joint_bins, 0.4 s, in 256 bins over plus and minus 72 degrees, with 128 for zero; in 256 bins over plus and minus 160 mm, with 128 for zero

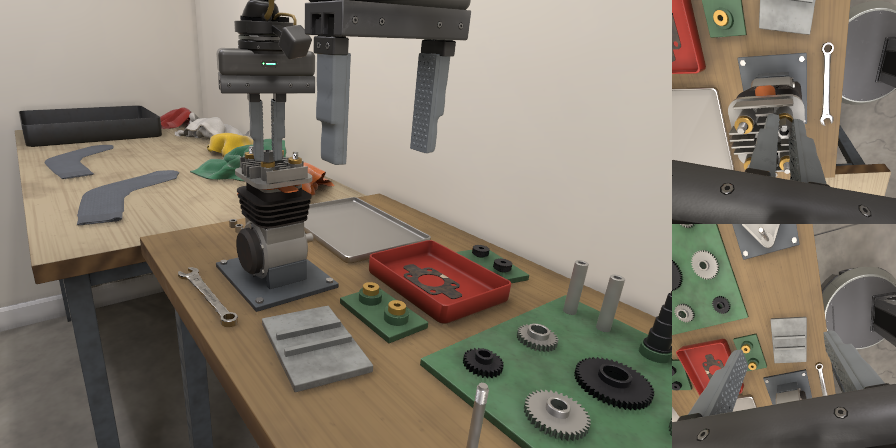R joints 127 43 -118 124 -74 21 74, 444 -298 266, 0 0 -100, -100 -6 0, 76. L joints 122 -10 -124 99 -47 25 -84, 457 -32 200, 0 0 -100, -97 23 0, 12. Torso joints 767. Base. Camera 235 -590 339, 47 80 -37, 87 -49 3

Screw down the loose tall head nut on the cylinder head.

128 128 128 128 128 128 128 175 129 128 127 129 130 127 40 0 129 128 128 128
